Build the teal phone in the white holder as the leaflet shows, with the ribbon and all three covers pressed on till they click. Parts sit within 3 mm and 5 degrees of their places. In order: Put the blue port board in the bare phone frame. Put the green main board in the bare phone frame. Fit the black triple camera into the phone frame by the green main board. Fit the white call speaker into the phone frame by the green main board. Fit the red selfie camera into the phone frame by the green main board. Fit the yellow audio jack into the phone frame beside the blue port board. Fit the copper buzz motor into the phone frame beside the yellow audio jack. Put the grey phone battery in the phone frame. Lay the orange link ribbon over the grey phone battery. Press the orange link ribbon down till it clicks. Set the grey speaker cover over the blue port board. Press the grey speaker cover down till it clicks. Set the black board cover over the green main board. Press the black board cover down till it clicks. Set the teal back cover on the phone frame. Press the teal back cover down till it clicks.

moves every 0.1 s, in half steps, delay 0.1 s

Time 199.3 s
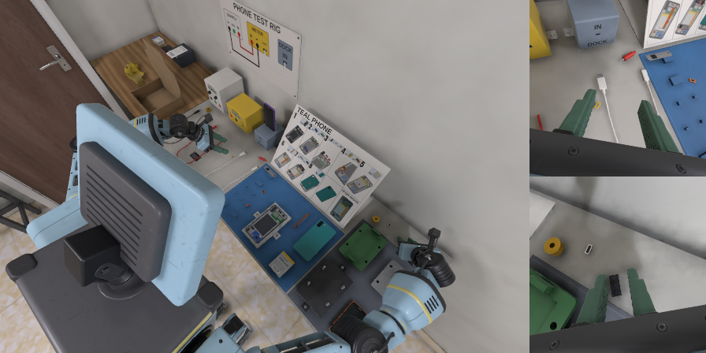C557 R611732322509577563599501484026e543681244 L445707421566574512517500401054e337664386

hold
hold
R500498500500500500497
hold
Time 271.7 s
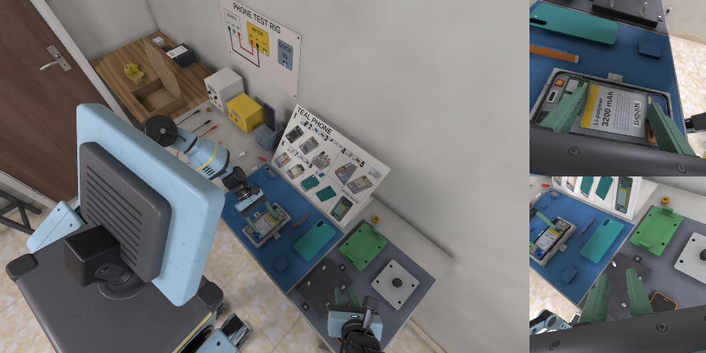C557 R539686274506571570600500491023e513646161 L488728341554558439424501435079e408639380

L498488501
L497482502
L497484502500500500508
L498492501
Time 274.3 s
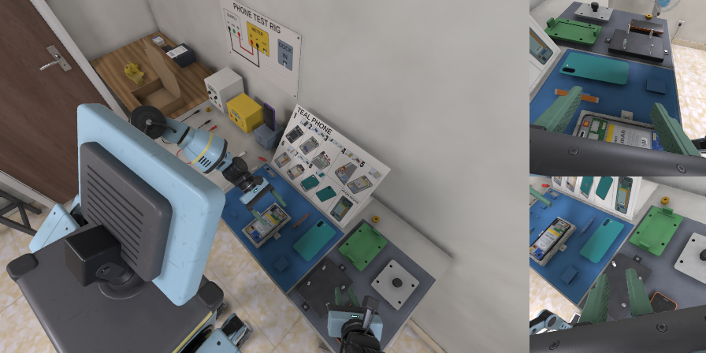C557 R539686274506571570600500491023e513646161 L499708342566552446431514429087e405629379

L573486520514476482500e504542512
L567492525515474486500e501550514
L559492528515474493500e502554513
L546500530514476502500e500556513
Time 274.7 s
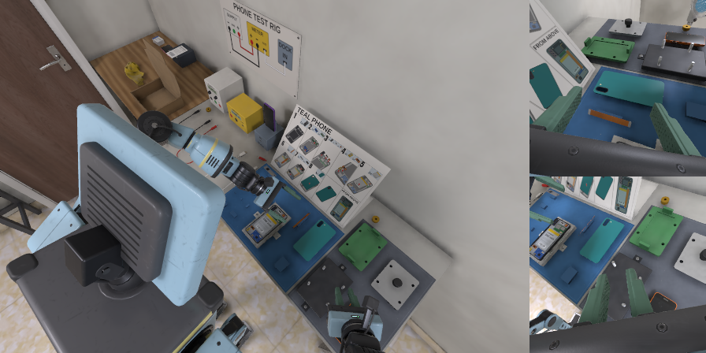C557 R539686274506571570600500491023e513646161 L513705345579549463446529421087e406637381

L531506527513480510500e497558512
L516514521508486517500e496562511
L503516510504494522500e494560509
L490518503501502524500e495556506
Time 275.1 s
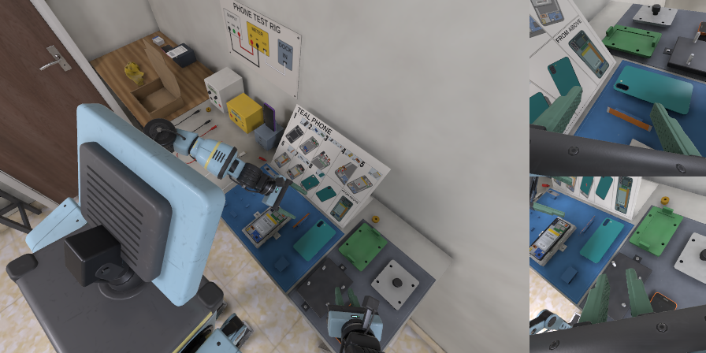C557 R539686274506571570600500491023e513646161 L519707350578559477453530417087e406649383

L480516493497510525500e494552505
L472510483493516523500e494546502
L467506477489522521500e493544500
L466498475487524515500e493540500
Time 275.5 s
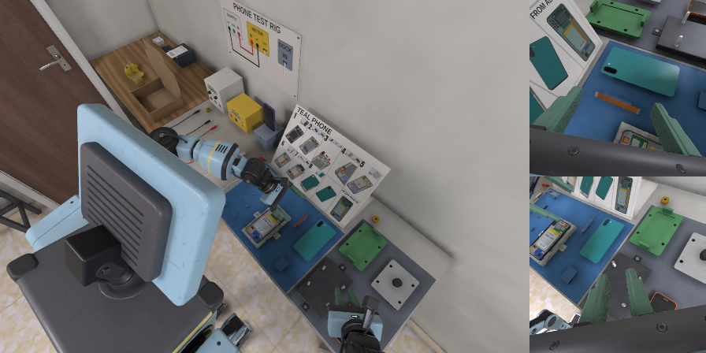C557 R539686274506571570600500491023e513646161 L514710348565570470443519420087e405660384

L467494477486524511500e493536500
L470492477486522508500e494530499
L475488481486520505500e496524498
L482490486490516503500e496518498
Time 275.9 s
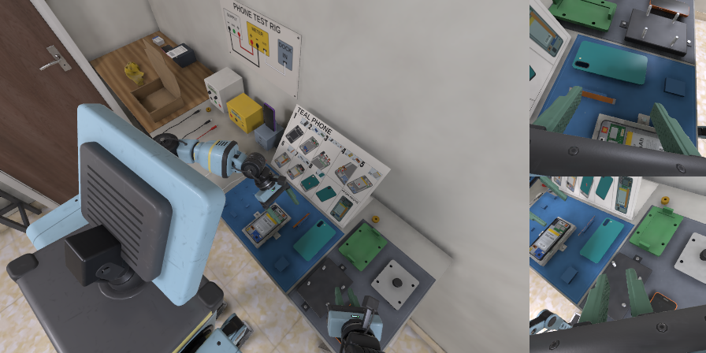C557 R539686274506571570600500491023e513646161 L507709342550571450427504432087e403668384

L488496491494510502500
L495498496
hold
hold
hold
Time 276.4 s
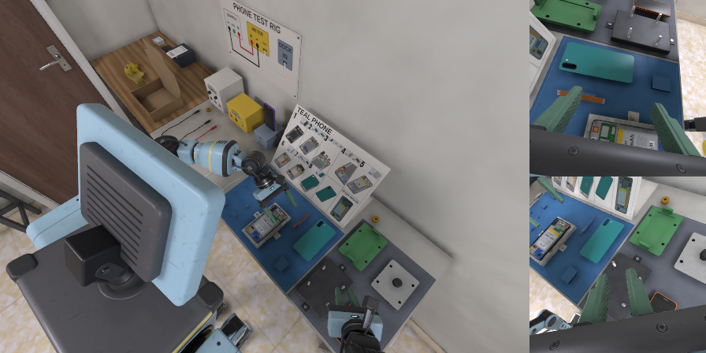C557 R539686274506571570600500491023e513646161 L504707341546570445423500436087e403670384

L510512503500500500521
L523528507
L541550511
L555564516502500499500
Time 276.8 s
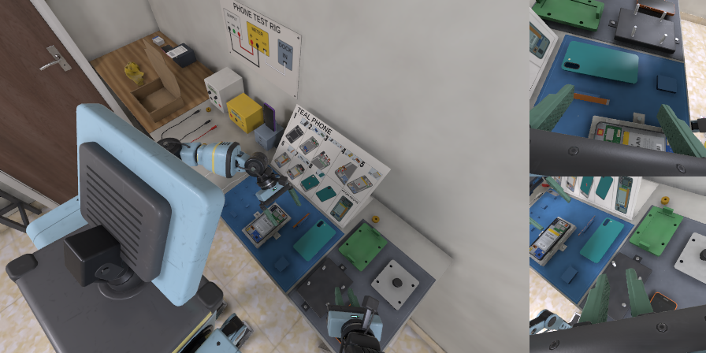C557 R539686274506571570600500491023e513646161 L508711342546569444423500436108e405672383

L558570516
L555564516
L537548512502498499500
L519528505
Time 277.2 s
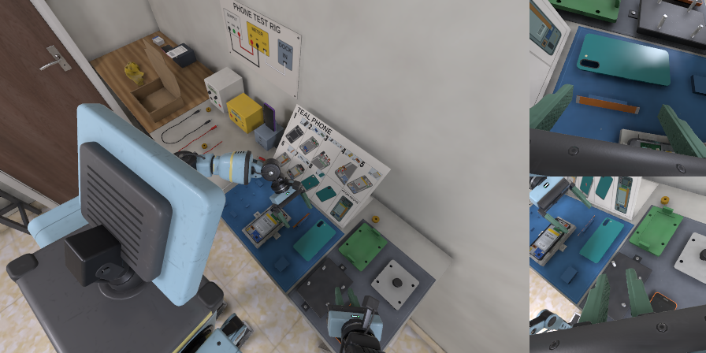C557 R539686274506571570600500491023e513646161 L518724345546569444422500437108e416680374

L508512504
hold
hold
hold
L502508496
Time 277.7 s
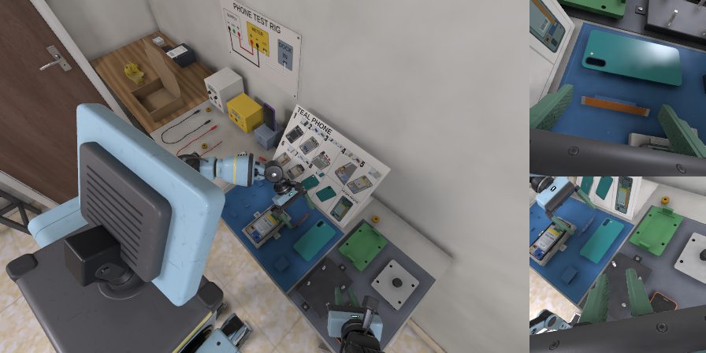C557 R539686274506571570600500491023e513646161 L521727345547569445423501436108e419681371

L504514495
L504520492
L504518495500498500500
L502514496
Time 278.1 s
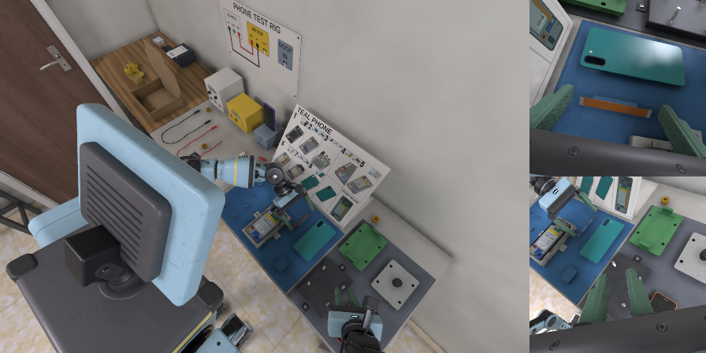C557 R539686274506571570600500491023e513646161 L522730344547569445423501436108e419683370

hold
L500502500
L501502502500500500497
hold
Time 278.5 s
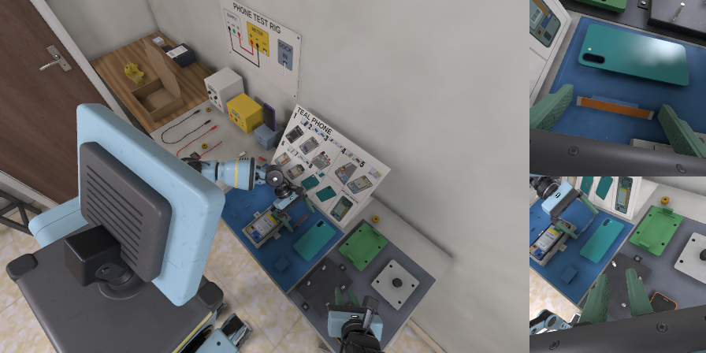C557 R539686274506571570600500491023e513646161 L522732344547569445424501435108e420684369

L500500500500500500497
hold
L498500501500500500497
hold
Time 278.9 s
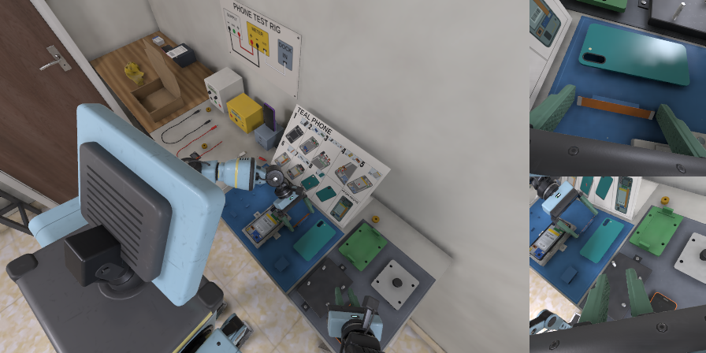C557 R539686274506571570600500491023e513646161 L522732344547569445424501436103e420684369

L500500500500500500497
hold
L500500500500500500497
hold
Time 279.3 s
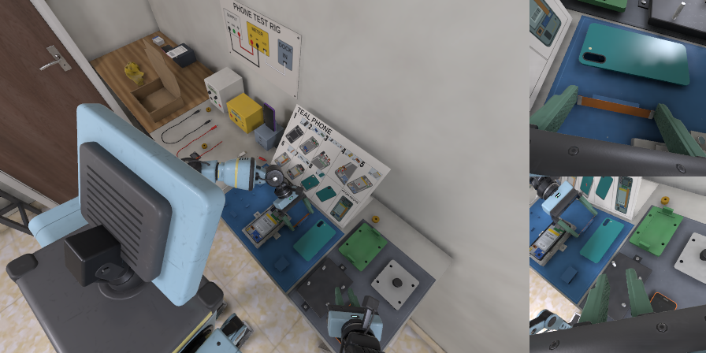C557 R539686274506571570600500491023e513646161 L522732344547569445424501436097e420684369

L500500500
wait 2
L499494498
L496486498503500500500
L486474495508500507500
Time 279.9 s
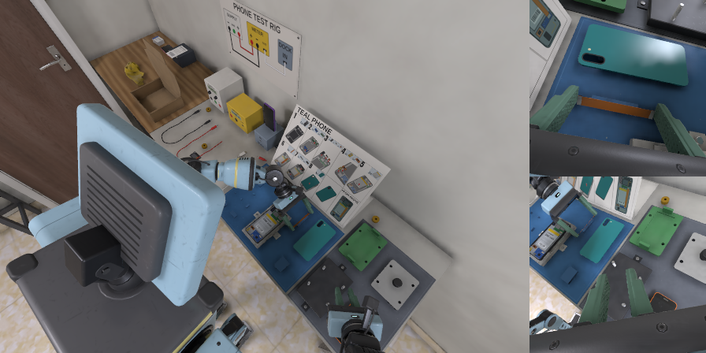C557 R539686274506571570600500491023e513646161 L522731344547569446424501436096e419684370

L474464492514502512500
L460466487522502519500
L451478485525500523500
L448488482527500525500
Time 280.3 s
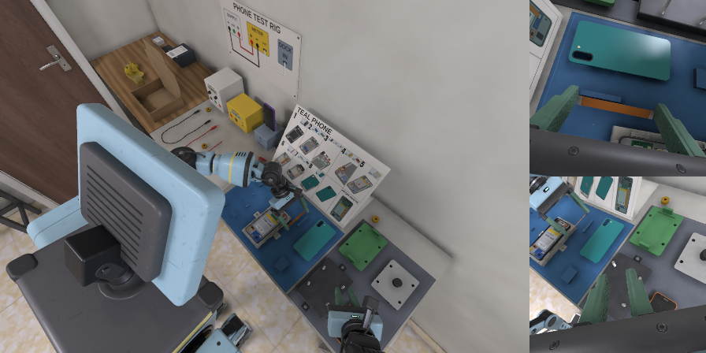C557 R539686274506571570600500491023e513646161 L515725342539580455423502436096e417675374

L448498484529500525500
L448502484529502525500
L448502484527502525500
L448504484527500525500
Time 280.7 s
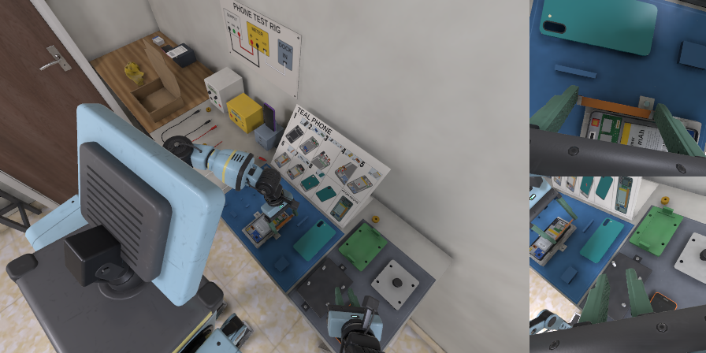C557 R539686274506571570600500491023e513646161 L504724339523594475423502436096e418663376

L448504484529500525500e522452483
L452506484525502523500e524458479
L458510487523502520500
L472512493515500513500
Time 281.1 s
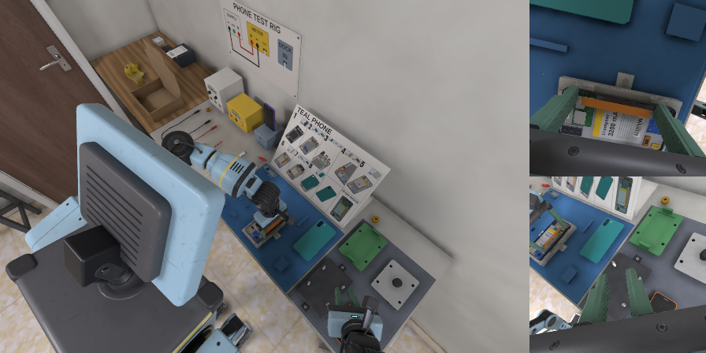C557 R539686274506571570600500491023e513646161 L493725336507600494423501436096e422653373

L486512495508500507500
L496506498502500503500
hold
hold
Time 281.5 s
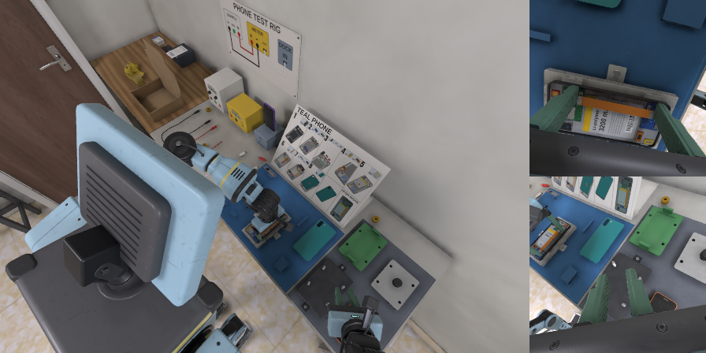C557 R539686274506571570600500491023e513645161 L490727335502600500423501436096e424652371

L501504502
L501508502
L501508502
L500504500
